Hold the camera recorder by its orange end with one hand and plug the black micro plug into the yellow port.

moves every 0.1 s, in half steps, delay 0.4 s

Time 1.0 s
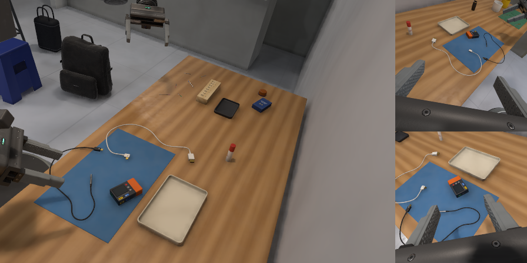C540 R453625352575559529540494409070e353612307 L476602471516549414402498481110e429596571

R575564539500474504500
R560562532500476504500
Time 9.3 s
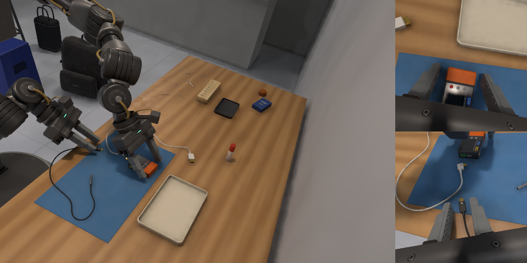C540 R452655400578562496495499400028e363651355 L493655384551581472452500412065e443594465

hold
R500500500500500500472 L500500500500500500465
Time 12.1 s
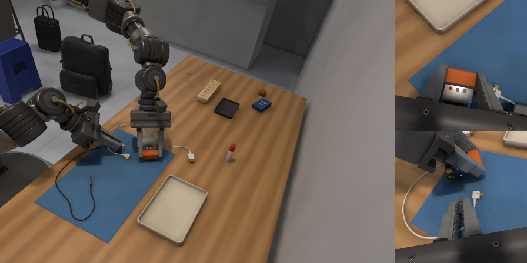C540 R467652403577562516520500402010e370650363 L490653396512580441402501480044e452591491

R527500518498500499500
R536500522
R532502520498502499500
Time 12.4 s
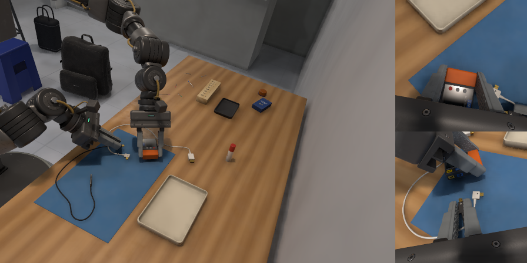C540 R467652403577562516520500402010e370650363 L490653396513580441402501480044e452591491

R524500514
R514500507
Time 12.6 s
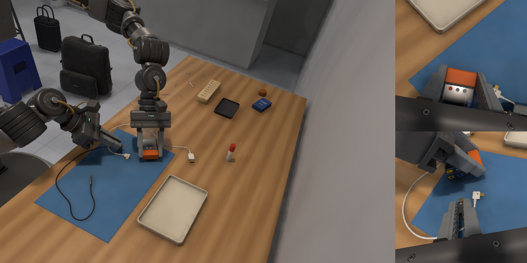C540 R469652404577562516520500402010e371649363 L490653396513580441402501480044e452591491

R507498504
hold
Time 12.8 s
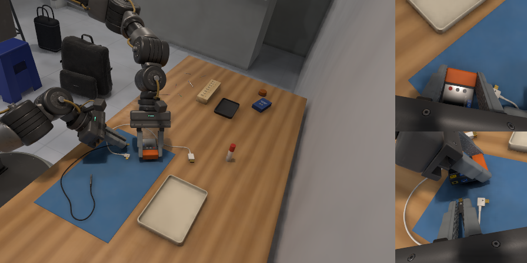C540 R472652406577562516521499402010e374647363 L490653396513580441402501480044e452591491

hold
hold
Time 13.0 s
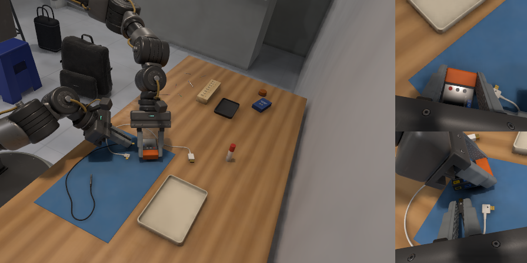C540 R475652407577562515520499402010e375646363 L490653396513580441402501480044e452591491

R504500500
R507500499500498500500
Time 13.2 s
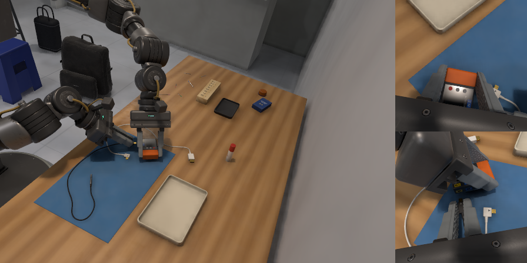C540 R475652407577562515520499402010e375646363 L490653396513580441402501480044e452591491

R511498501
R513498502
R514498503
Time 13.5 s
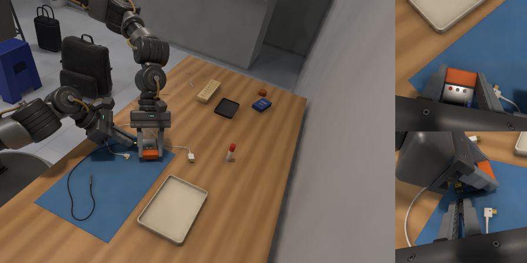C540 R475652407577562515520499402010e375646363 L490653396513580441402501480044e452591490

R514500503
R515500505499502497500
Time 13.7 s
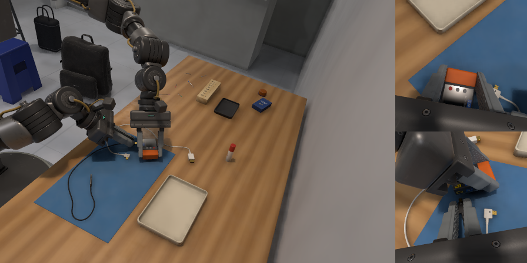C540 R476652407577562515520499402010e376645362 L490653396513580441402501480044e452591491

R515500505500502496500
R516500503501502494500
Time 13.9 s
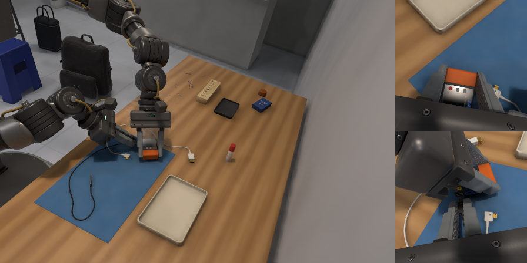C540 R478652408577562516520499402010e377644363 L490653396513580441402501480044e452591491

R514498503
L491498496500498504500
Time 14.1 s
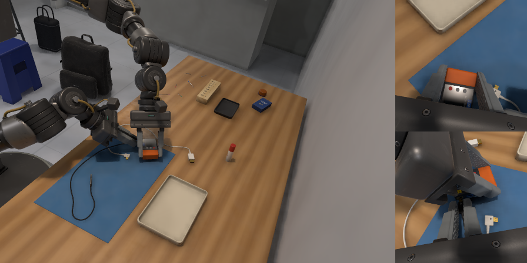C540 R479652408577562515520499402010e378643362 L491653396513580441402501480044e452591491

hold
hold
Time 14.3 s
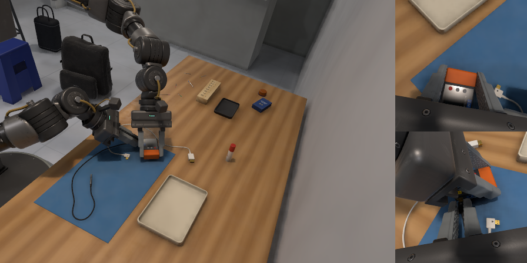C540 R480652408578561515520498402010e378643362 L491653396513580441402502480044e453591491

hold
R503498499
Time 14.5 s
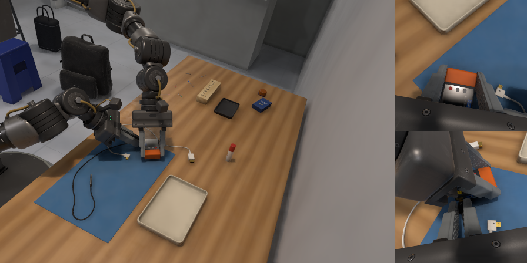C540 R480652408578561515519499402010e378643362 L492653396514580441402503481044e453591491

R496498498
R488500497500500500500
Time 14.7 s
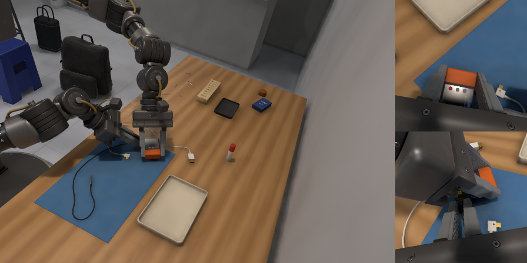C540 R480652409578561515519499402010e378643362 L492653397513580441402502480044e453591490

R482500496e488512507 L491500496
R476500495499498502500e484516510
R473500496501498503500e485516508
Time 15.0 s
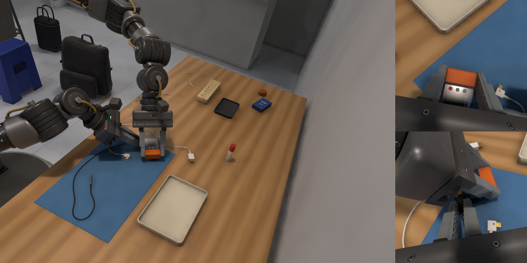C540 R480652408578560515519499402010e378643361 L491653396513580442402501480044e453591490

R478498494
R484500497499500502500
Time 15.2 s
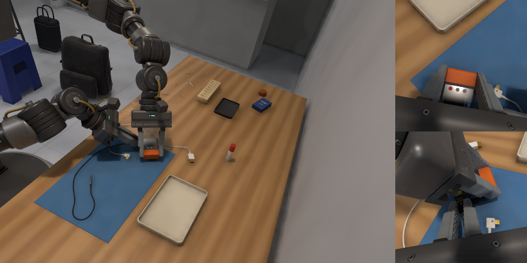C540 R478652408578561514519499402010e377644361 L491653396512580442402500480044e452591490

R492500498499500502500
R496500500
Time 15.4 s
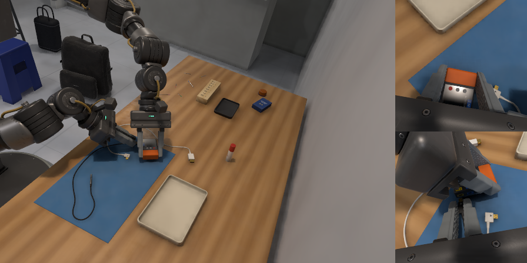C540 R476652407578561515520499402010e375646362 L490653396512580441402500480044e452591490

R500500500
hold
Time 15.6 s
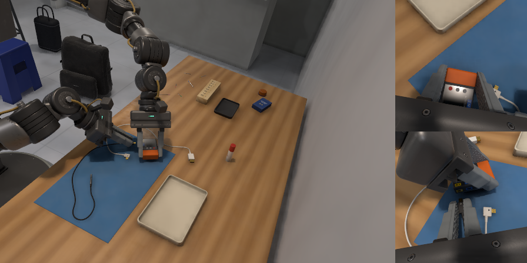C540 R474652407577561515520499402010e374647362 L490653396512580441402500480044e452591490

hold
hold
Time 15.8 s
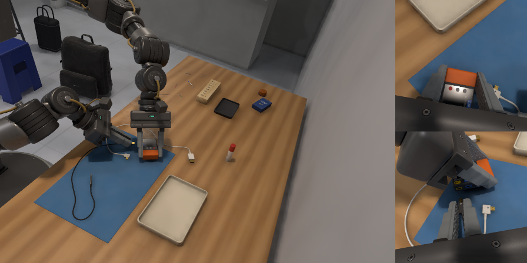C540 R474652407577562515520499402010e374647363 L490653396512580441402500480044e452591490

R504498500
R508498502
R512500503
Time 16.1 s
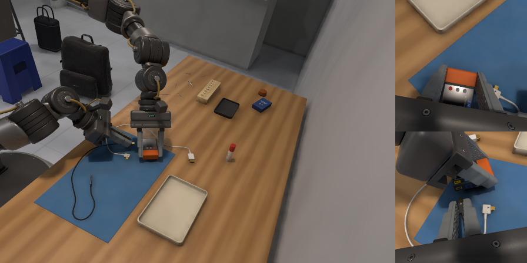C540 R474652407577562515520499402010e374647363 L490653396512580441402500480044e452591490

R512500503
R514500503
R514498503
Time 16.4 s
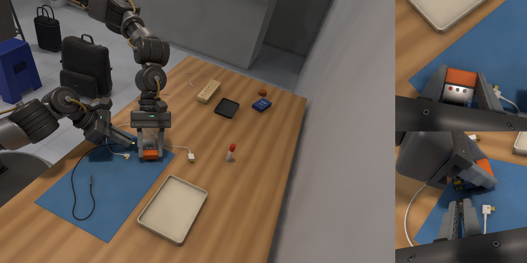C540 R474652407577562515520499402010e375646363 L490653396512580441402500480044e452591490

R514500503
R514500503
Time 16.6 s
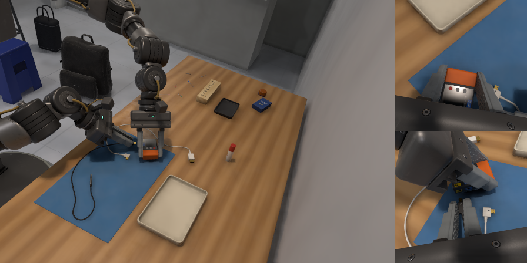C540 R476652407577562515520499402010e376646363 L490653396512580441402500480044e452591490

R513500504499500497500
R515500505
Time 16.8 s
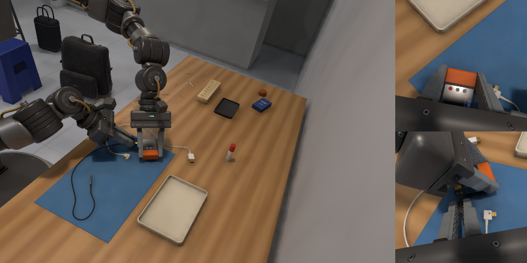C540 R477652407577562515520499402010e377645363 L490653396512580441402500480044e452591490

R516500503500502496500
R514498503
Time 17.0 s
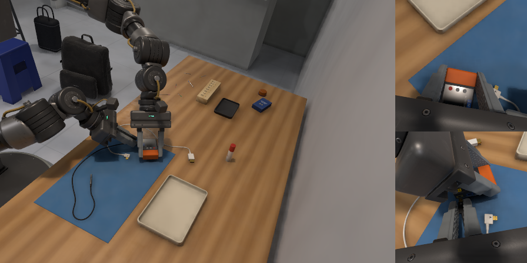C540 R478652408577562515520499402010e377644363 L490653396512580442402500480044e452591490

R513498502
hold
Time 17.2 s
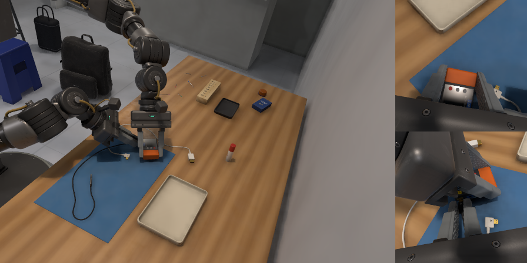C540 R479652408577562515520498402010e378643362 L491654396513580442402501480044e452591490

hold
R503498499
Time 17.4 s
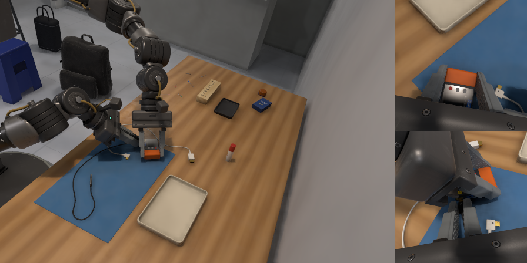C540 R480652408578561514520498402010e378643362 L492653396513580441402502480044e452591490

R496498498
R488498497501500498500
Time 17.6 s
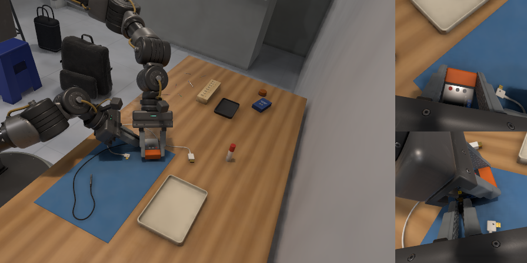C540 R481652408578561514519498402010e378643362 L492653396513580441402502481044e453591490

R482498496500498500500
R478500496
R474500494501498503500e484516510
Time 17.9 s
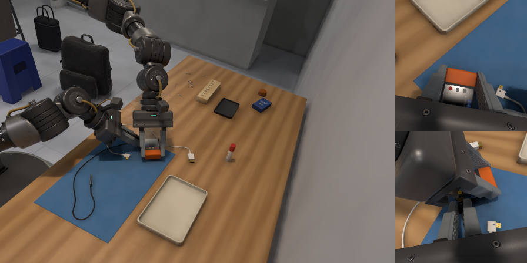C540 R480652408578561514519498402010e378643362 L492653396513580441402502481044e452591490

R478500494
R484498497
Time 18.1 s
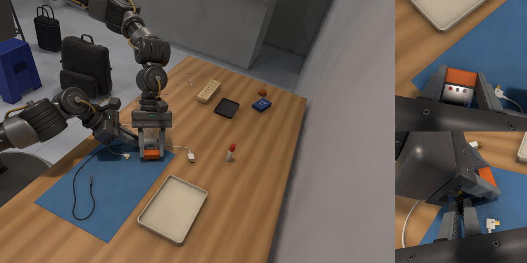C540 R479652408578561514519498402010e377644361 L491653396512580442402500480044e452591490

R492500498499500502500
hold
